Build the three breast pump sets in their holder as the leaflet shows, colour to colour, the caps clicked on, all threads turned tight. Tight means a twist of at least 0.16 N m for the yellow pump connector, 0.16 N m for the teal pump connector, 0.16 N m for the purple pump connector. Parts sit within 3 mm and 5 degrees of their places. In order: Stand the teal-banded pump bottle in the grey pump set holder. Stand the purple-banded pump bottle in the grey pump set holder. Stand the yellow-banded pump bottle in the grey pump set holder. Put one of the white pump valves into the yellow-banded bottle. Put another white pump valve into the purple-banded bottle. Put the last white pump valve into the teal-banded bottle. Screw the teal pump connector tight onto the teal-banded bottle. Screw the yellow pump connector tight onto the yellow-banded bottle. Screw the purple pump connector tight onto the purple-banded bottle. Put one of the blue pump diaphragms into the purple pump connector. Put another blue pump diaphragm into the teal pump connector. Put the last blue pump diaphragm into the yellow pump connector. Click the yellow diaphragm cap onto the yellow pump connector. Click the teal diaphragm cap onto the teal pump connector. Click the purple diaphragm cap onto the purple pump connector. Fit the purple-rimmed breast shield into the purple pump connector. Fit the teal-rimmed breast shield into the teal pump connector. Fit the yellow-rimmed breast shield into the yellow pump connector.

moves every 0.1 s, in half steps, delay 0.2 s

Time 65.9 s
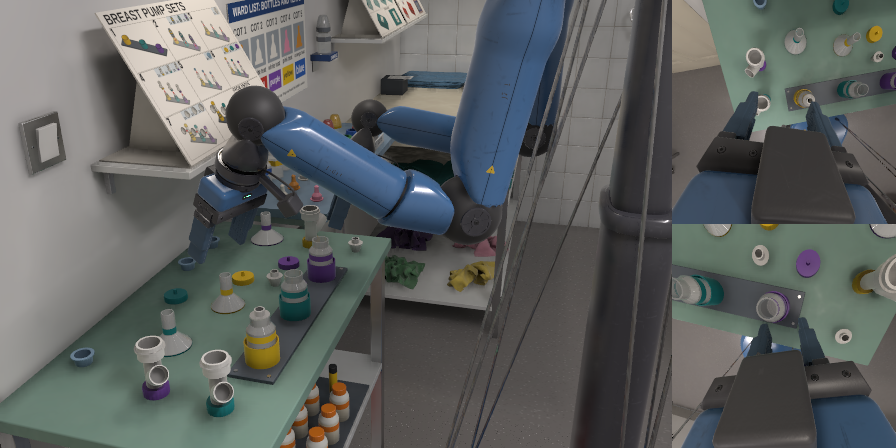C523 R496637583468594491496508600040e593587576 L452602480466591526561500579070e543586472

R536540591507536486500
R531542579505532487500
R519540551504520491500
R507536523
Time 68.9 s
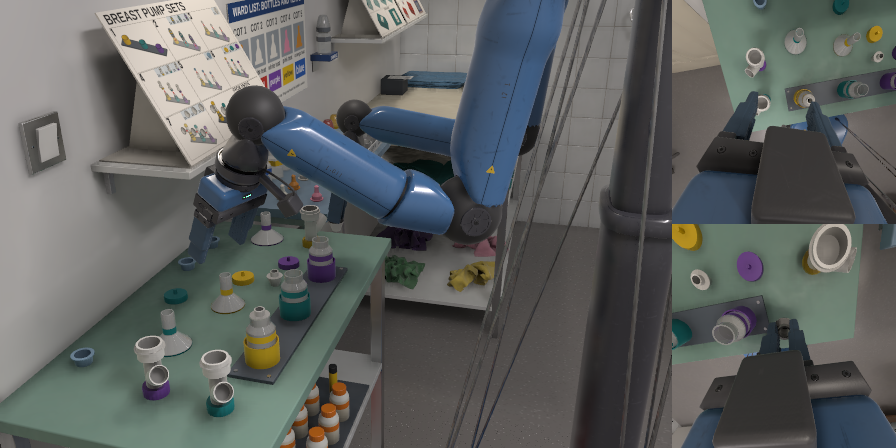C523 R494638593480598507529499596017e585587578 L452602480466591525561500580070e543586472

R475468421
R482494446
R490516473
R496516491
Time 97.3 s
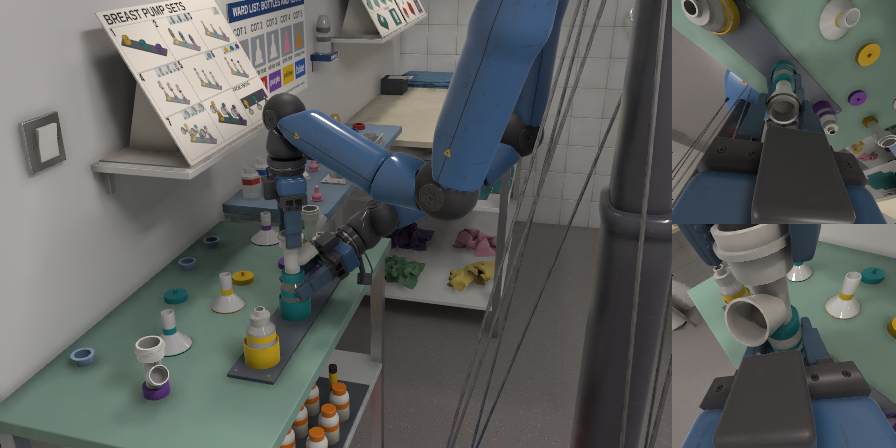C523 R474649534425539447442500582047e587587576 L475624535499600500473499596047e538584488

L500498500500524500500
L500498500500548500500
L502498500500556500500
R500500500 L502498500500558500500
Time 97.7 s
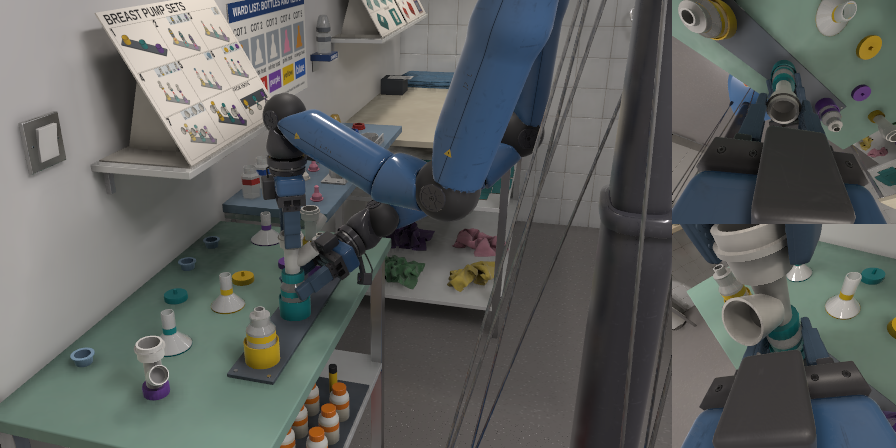C523 R474649534425539447442500582047e587587576 L475624535499600501485499599047e538584488

L502498500498560498500
L502500498498562498500
L502500498500562500500
L500498498500558500500
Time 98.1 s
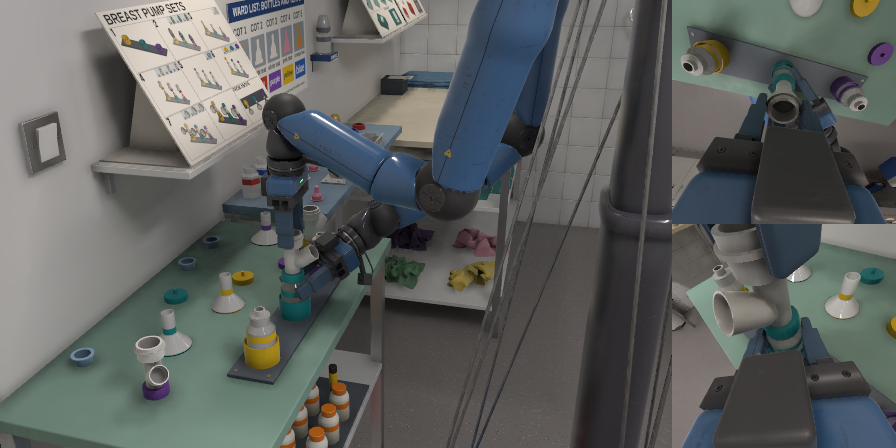C523 R474649534424538447443500582047e587587576 L475624535500600501529499596047e538584488

R502500500500500500500 L500500500500476500500
hold
R500500500
L498500500500498500500
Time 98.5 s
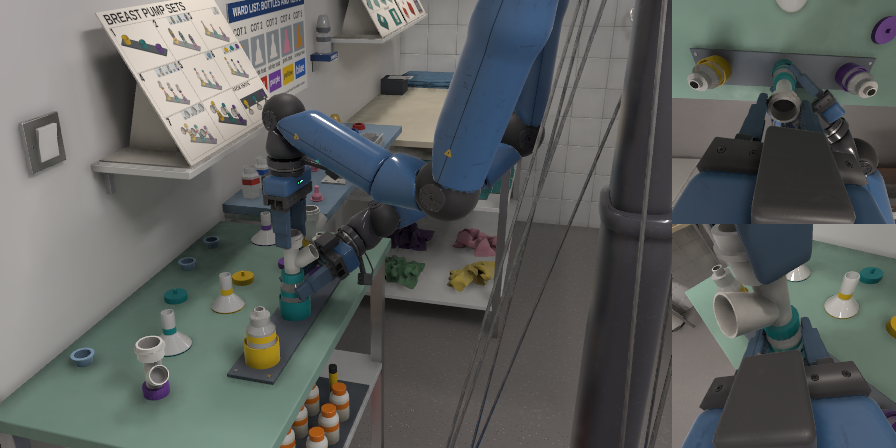C523 R474649534424539448443500582047e587587576 L475625535500600501537499593046e538584488

hold
L500500500500510500500
L500500500500528500500
L500500500500540500500
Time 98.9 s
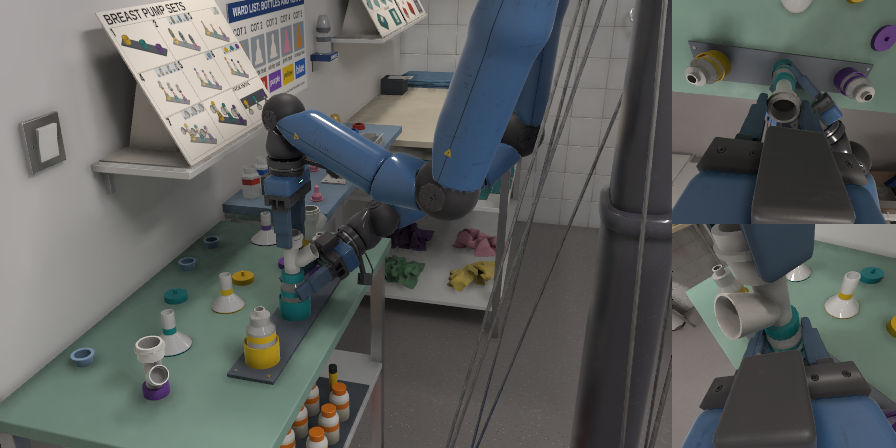C523 R474649534424539448443500582047e587587576 L475625535500600501537499593045e538583488

L500500500500540500500
L500500500500530500500
R502500500500496500500 L500500500500516500500
hold
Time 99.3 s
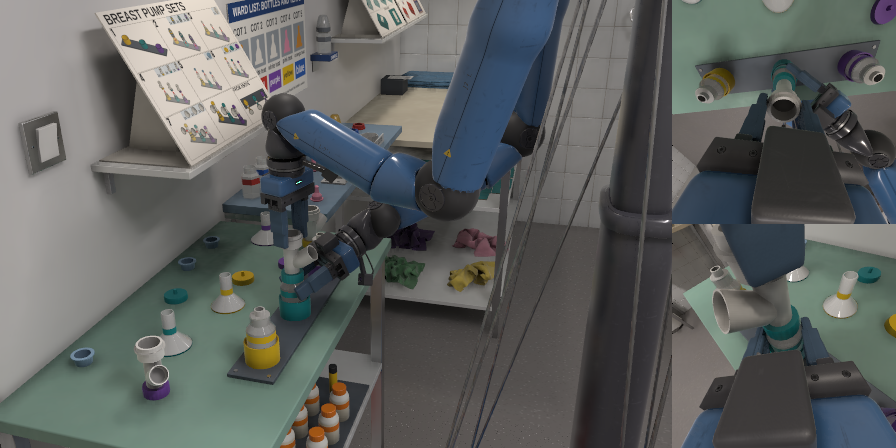C523 R473649534423539450445500584047e587587576 L475625535500600501558499581046e538584488

hold
R502500498500494500525
hold
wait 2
R500498500500494500500
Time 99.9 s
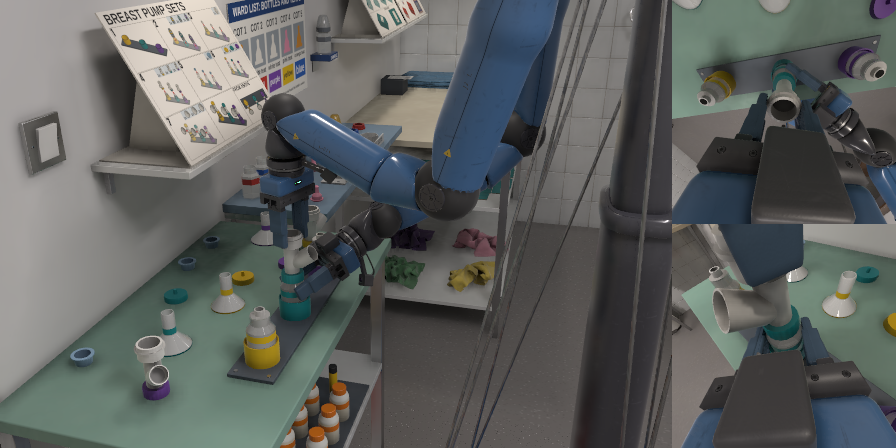C523 R473649534422539450446500584047e587587576 L475625535500600501561499580046e538584488

hold
L500500500500498500500
L500500500500494500500
L500500500500492500500
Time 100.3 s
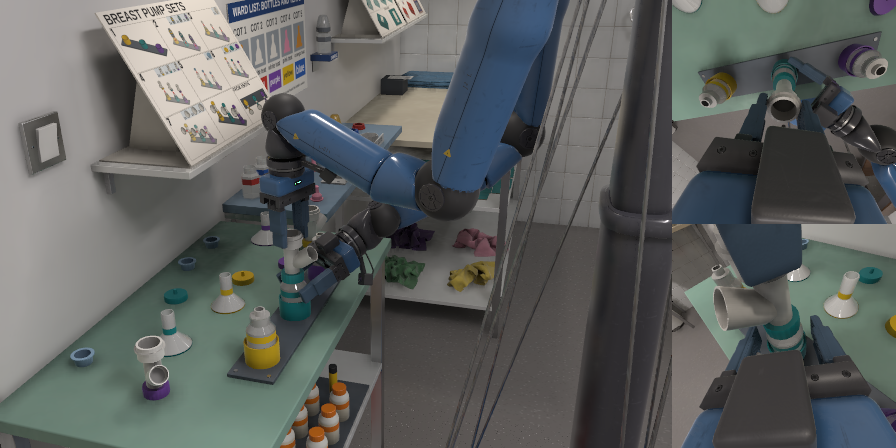C523 R474649534424539448444500583072e587587576 L475625535500600501563499578046e538583488

hold
hold
hold
hold
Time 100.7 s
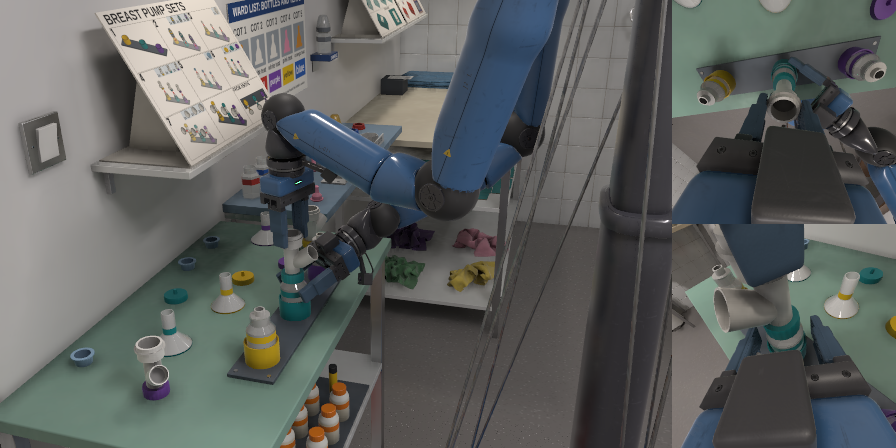C523 R474649534424539448443500582072e587587576 L475625535500600501560499580046e538583488

hold
R500500498
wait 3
R500500500 L500502500500496500500
L500502500500492500500
hold
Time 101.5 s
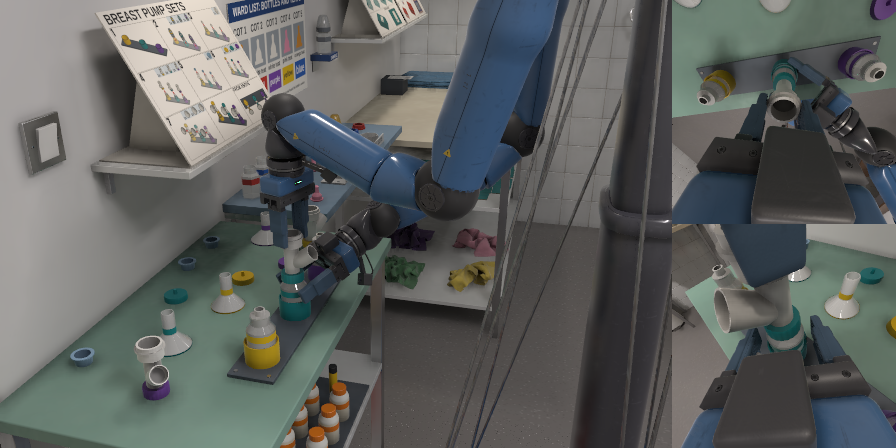C523 R474649534424539448443500582072e587587576 L475625535501600501559499580046e538583488

hold
hold
L500502500500500500516
hold
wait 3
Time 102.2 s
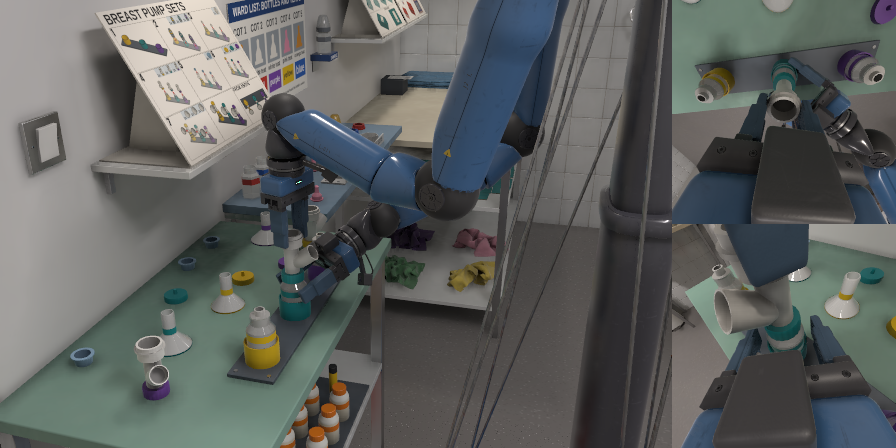C523 R474649534424539448443500582072e587587576 L475625535500600501557499582046e538583488

L500498500
hold
hold
hold
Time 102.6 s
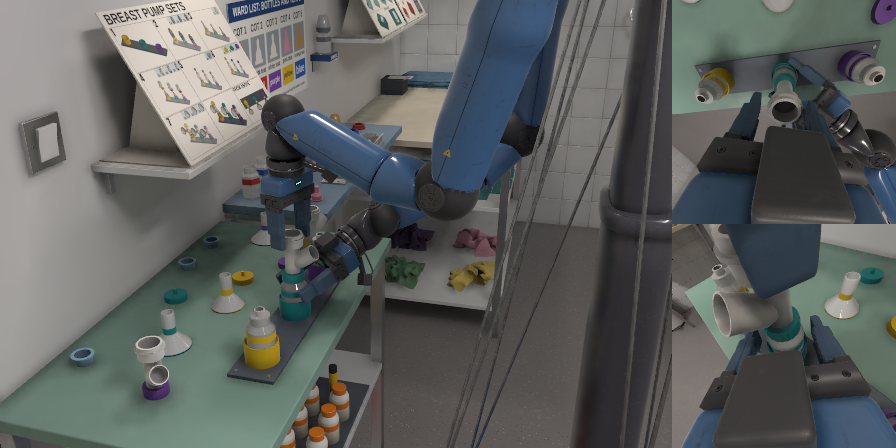C523 R473649534424539448443500582072e587587576 L475625535500600501557499582062e538584488

R517488513 L498476498
R536474527 L492456491503502503500
R553460540 L471464467515508515500
R563452548500500498500 L451482443526512525510
R561458544508500490500 L458494435528514527500
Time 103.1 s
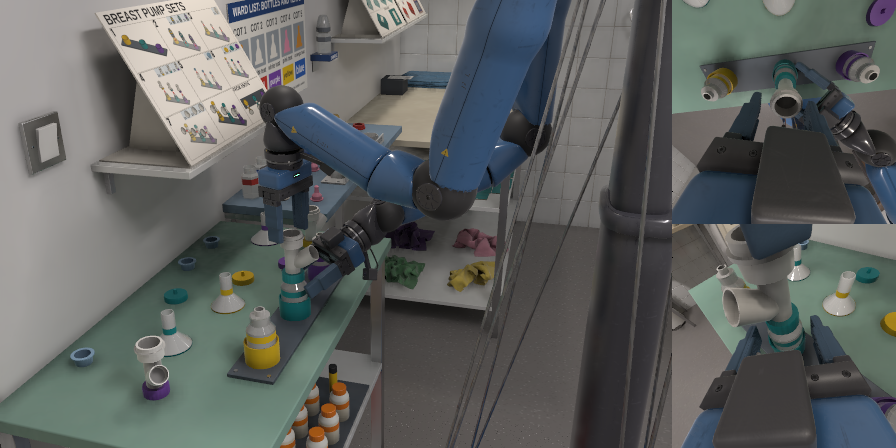C523 R477646536424539448443500582072e593587577 L474620534499600502558499582062e537583488

R551468540516500480500 L471502439525514523500
R546474543521500473496 L477508439525512523500
R540476561525500466500 L478520433528514527500
R534476583530500459500 L480534426533516532500
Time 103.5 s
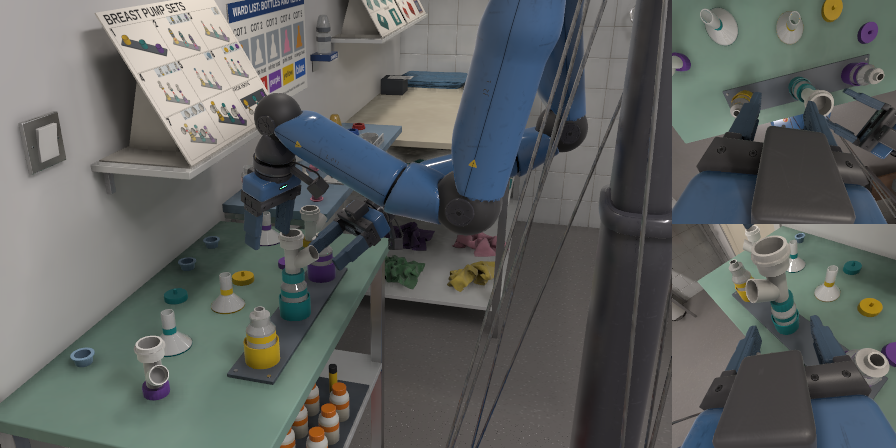C523 R491637546428548450443499582072e609585577 L465618521483596523566494575062e545586479

R517482601533502454500 L490546426536518535500
R492492608533502454500 L503556430538518537500
R472498608532500456500 L516558433538518535500
R462502608532500456500 L529556433536518533500
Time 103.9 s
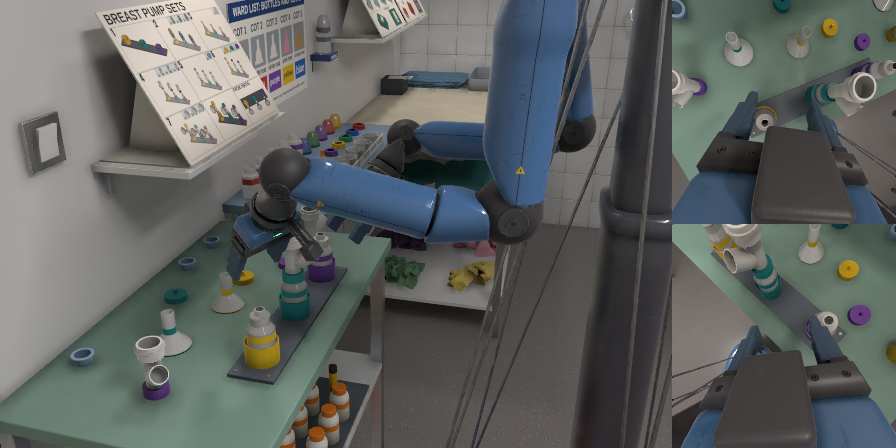C523 R499633563447576463443499582068e609585574 L461624506467580550577492564072e559587474

R457500605529500461500 L532550440534516534500
R457500603524500466500 L528542449531516532500
R457500603521500473500 L517532474521512524500
R457498603518500478500 L504524499511506512500
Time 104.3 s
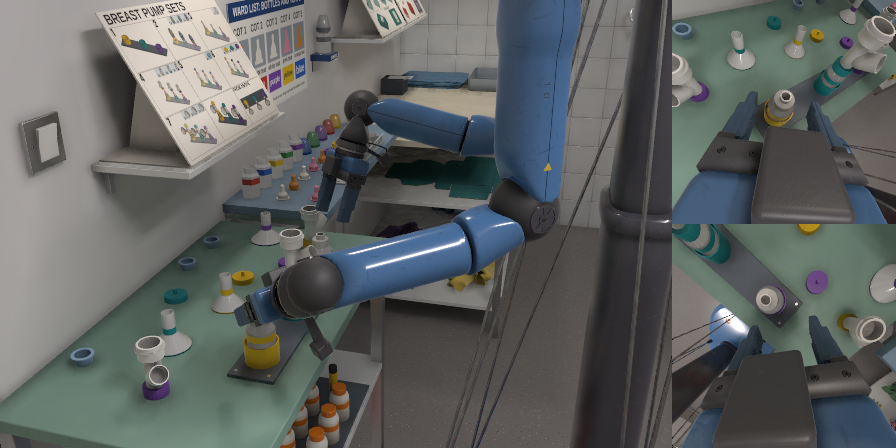C523 R492633587474595483443499582068e584587578 L466637491458552574586496551072e563587476

R461500596516498478500 L498514509
R463506588516498480500
R474518561512500487500 L500500502
R486526532505500495500
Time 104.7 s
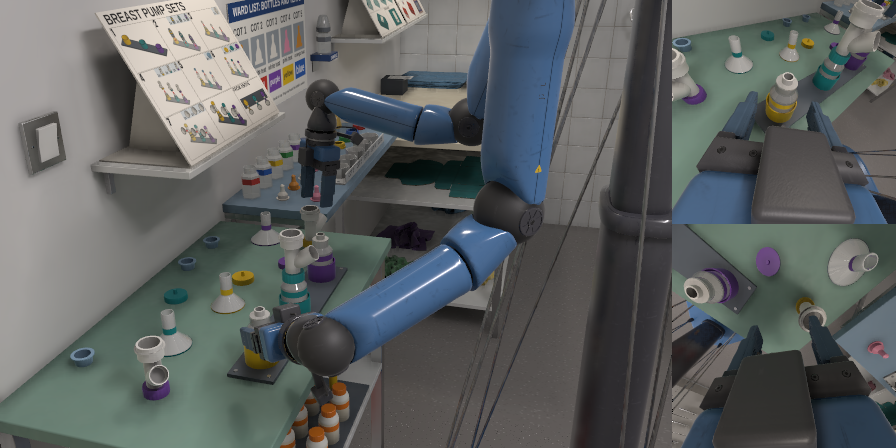C523 R483633609493600495442500582068e563582586 L468642488457538582589500546072e558587473

R496518511
hold
hold
R500500498
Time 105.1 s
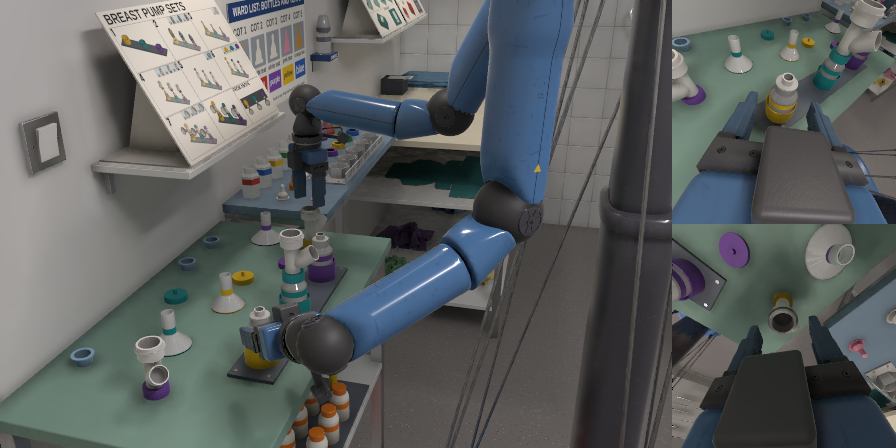C523 R480637619499600500442499582068e555579590 L468642488458539582589500546072e558587473

hold
hold
hold
hold
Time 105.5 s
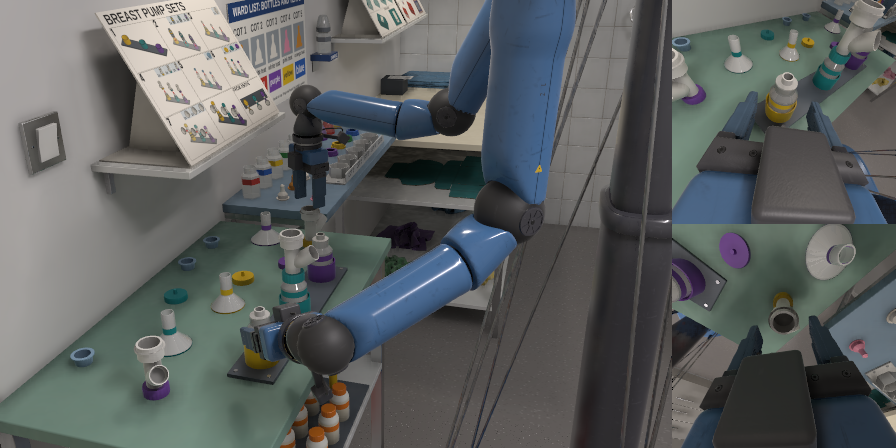C523 R480637618499600500442499582068e555579590 L468642488458539582589500546072e558587473

R500516500
R500534500500500498460
R500536500500500498460
R498530500500500500460
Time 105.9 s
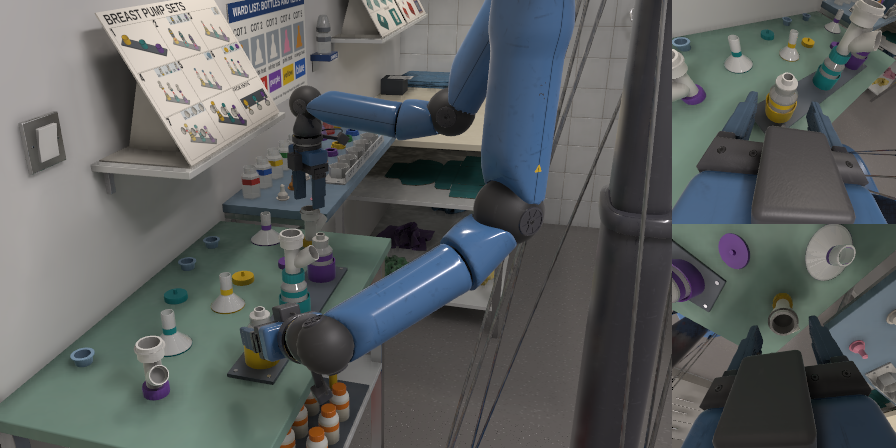C523 R480639618499600500442499582068e555579590 L468642488458539582589500546072e558587473

R500516500
R500504500500500500460
R500498500500500500460
R500498500500500500490
